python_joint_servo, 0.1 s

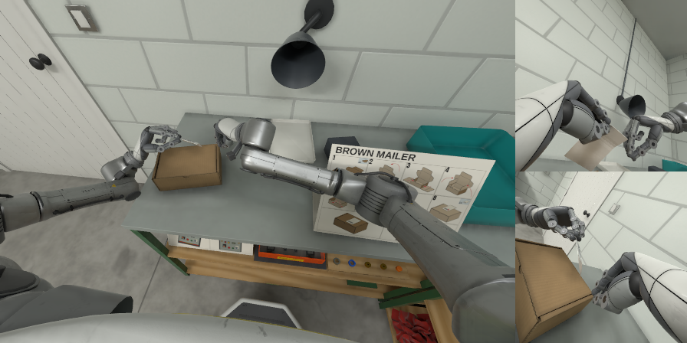R joints 56 13 -67 90 19 -45 43, 647 213 932, 25 28 -93, 58 72 38, 0, tips 18 44 134, 25 55 135, 6 53 135, -11 45 65. L joints 24 67 -63 84 47 63 65, 611 361 971, 31 -95 -9, -65 -14 -75, 0, tips 17 -43 134, 25 -54 135, 7 -56 135, -11 -46 60. Torso joints 749. Base. Head 8 51. Camera 131 14 1442, 62 9 -78, 14 -99 0
right.servo_j([0.970, 0.234, -1.163, 1.575, 0.329, -0.789, 0.758])
right.gripper.move(0.000)
right.move_thumb(0.018, 0.044, 0.134)
right.move_index(0.025, 0.055, 0.135)
right.move_middle(0.006, 0.053, 0.135)
right.move_ring(-0.011, 0.045, 0.065)
left.servo_j([0.422, 1.170, -1.094, 1.471, 0.813, 1.107, 1.126])
left.gripper.move(0.000)
left.move_thumb(0.017, -0.043, 0.134)
left.move_index(0.025, -0.054, 0.135)
left.move_middle(0.007, -0.056, 0.135)
left.move_ring(-0.011, -0.046, 0.060)
torso.move(0.749)
base.move(0.000, 0.000, 0.000)
head.move(0.140, 0.890)

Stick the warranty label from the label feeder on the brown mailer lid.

right.servo_j([1.131, 0.191, -1.229, 1.353, 0.628, -0.571, 0.576])
right.move_thumb(0.018, 0.047, 0.133)
right.move_index(0.025, 0.053, 0.135)
right.move_middle(0.007, 0.053, 0.134)
right.move_ring(-0.011, 0.044, 0.065)
left.servo_j([0.419, 1.168, -1.090, 1.474, 0.818, 1.102, 1.119])
left.move_thumb(0.012, -0.054, 0.129)
left.move_index(0.023, -0.047, 0.133)
left.move_middle(0.007, -0.052, 0.134)
